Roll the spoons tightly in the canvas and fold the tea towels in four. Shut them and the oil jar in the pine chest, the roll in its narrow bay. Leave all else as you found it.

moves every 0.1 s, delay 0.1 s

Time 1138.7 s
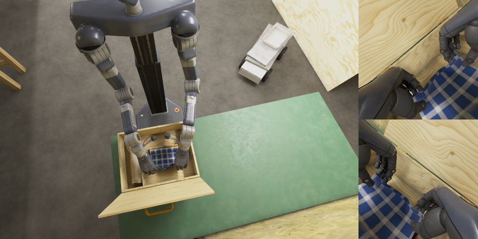C567 R465787293518598496539489409019t515530624i521564625m504563625r488564621l472566609e420747392 L498787298484598491511511599017t515469624i521437625m504437625r487437622l473435609e521746405

R501499498496500499500t500495500i500505500m500505500r500505500l500505500 L499500499496500499500t500506500i500494500m500494500r500494500l500494500
R501499499496500499500 L499499498496500499500t500503500i500497500m500498500r500498500l500497500
R500499499497500499500t500494500i500505500m500505500r500505500l500506500 L499498498497500500500t500506500i500494500m500494500r500494500l500494500
R500499499497500500500t500496500l500504500 L499499499498500500500t500503500i500498500m500497500r500497500l500497500
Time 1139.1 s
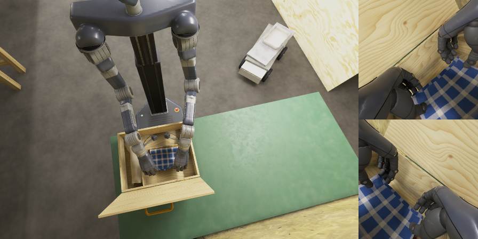C567 R466787292519598491539484409028t515525624i521568625m504568625r488569621l472571609e420747393 L497787297485598486511516598027t515474625i521432626m504432625r487432622l473430609e520746406

R501498499497500500500t500495500i500505500m500505500r500505500l500505500 L499499499498500500500t500506500i500494500m500494500r500494500l500494500
R502498499 L499498499498500499500t500503500i500498500m500498500r500498500l500498500
R501498498498500499500t500495500i500505500m500505500r500505500l500505500 L499498499497500499500t500506500i500494500m500494500r500494500l500494500
R500498498497500499500r500504500 L499498498
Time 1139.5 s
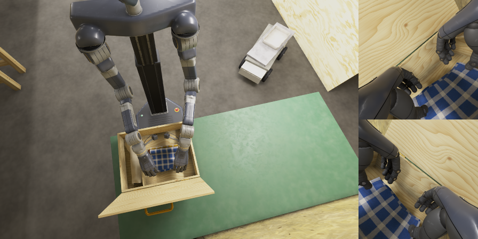C567 R466787291519597487539481410039t515520624i521574625m504574625r488574621l472577610e419747394 L497787295485597482511520597038t514479625i521427626m504427625r487426622l472424609e520747407

R500499500
hold
hold
hold
R499491502 L501494502
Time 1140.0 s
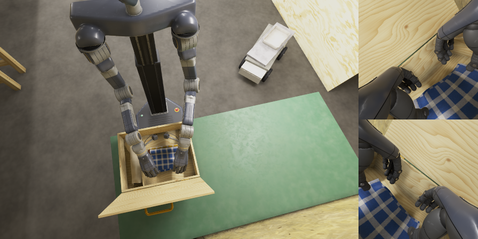C567 R467786290520597485539478410045t514517624i521577625m504577625r487578621l472580610e419748394 L497786295485597481512521597046t514483625i521423626m504423625r487422622l472420609e520747407

R498482502 L501487504
R496473502500500501500 L502479506
R495467502500501501500 L503475508499499500500
R493464502501502502500 L505474510500498499500
